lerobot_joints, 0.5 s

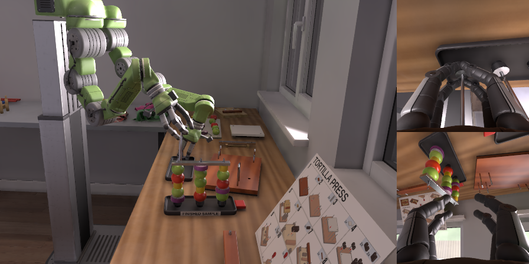R joints 38 -22 59 98 151 123 31, 474 -430 246, 59 -16 -79, 26 96 0, 44, tips 18 -30 147, 18 30 147, -18 30 146, -18 -30 147. L joints -36 39 18 28 143 130 -109, 456 -124 36, -35 4 -93, -14 -99 1, 0, tips 20 1 145, 18 -7 148, -18 -5 146, -18 6 145. Torso joints 736. Base. Camera 537 -1549 585, -1 96 -29, 100 2 2
{"right_j1.pos": 38.1, "right_j2.pos": -21.7, "right_j3.pos": 59.1, "right_j4.pos": 97.7, "right_j5.pos": 151.5, "right_j6.pos": 122.9, "right_j7.pos": 31.3, "right_grip.pos": 35, "right_thumb_x.pos": 18.1, "right_thumb_y.pos": -30.1, "right_thumb_z.pos": 146.7, "right_index_x.pos": 18.4, "right_index_y.pos": 30.0, "right_index_z.pos": 146.7, "right_middle_x.pos": -18.4, "right_middle_y.pos": 29.6, "right_middle_z.pos": 146.4, "right_ring_x.pos": -18.4, "right_ring_y.pos": -30.0, "right_ring_z.pos": 146.9, "left_j1.pos": -35.5, "left_j2.pos": 39.5, "left_j3.pos": 17.8, "left_j4.pos": 28.0, "left_j5.pos": 143.2, "left_j6.pos": 130.1, "left_j7.pos": -108.6, "left_grip.pos": 0, "left_thumb_x.pos": 20.4, "left_thumb_y.pos": 1.0, "left_thumb_z.pos": 145.0, "left_index_x.pos": 18.4, "left_index_y.pos": -7.3, "left_index_z.pos": 147.7, "left_middle_x.pos": -18.4, "left_middle_y.pos": -4.9, "left_middle_z.pos": 145.6, "left_ring_x.pos": -18.4, "left_ring_y.pos": 6.0, "left_ring_z.pos": 145.3, "t1.pos": 736.2, "forward.pos": 0.0, "left.pos": 0.0, "turn_left.pos": 0.0}

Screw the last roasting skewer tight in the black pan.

{"right_j1.pos": 38.1, "right_j2.pos": -21.5, "right_j3.pos": 59.1, "right_j4.pos": 97.6, "right_j5.pos": 151.4, "right_j6.pos": 123.0, "right_j7.pos": 31.3, "right_grip.pos": 35, "right_thumb_x.pos": 18.1, "right_thumb_y.pos": -30.2, "right_thumb_z.pos": 146.6, "right_index_x.pos": 18.4, "right_index_y.pos": 29.5, "right_index_z.pos": 146.6, "right_middle_x.pos": -18.4, "right_middle_y.pos": 29.6, "right_middle_z.pos": 146.3, "right_ring_x.pos": -18.4, "right_ring_y.pos": -30.1, "right_ring_z.pos": 146.8, "left_j1.pos": -39.7, "left_j2.pos": 45.2, "left_j3.pos": 15.5, "left_j4.pos": 20.1, "left_j5.pos": 138.1, "left_j6.pos": 125.7, "left_j7.pos": -128.2, "left_grip.pos": 0, "left_thumb_x.pos": 17.9, "left_thumb_y.pos": -25.1, "left_thumb_z.pos": 125.8, "left_index_x.pos": 18.4, "left_index_y.pos": 39.3, "left_index_z.pos": 109.7, "left_middle_x.pos": -18.4, "left_middle_y.pos": 35.9, "left_middle_z.pos": 112.8, "left_ring_x.pos": -18.4, "left_ring_y.pos": -34.8, "left_ring_z.pos": 113.6, "t1.pos": 735.7, "forward.pos": 0.0, "left.pos": 0.0, "turn_left.pos": 0.0}
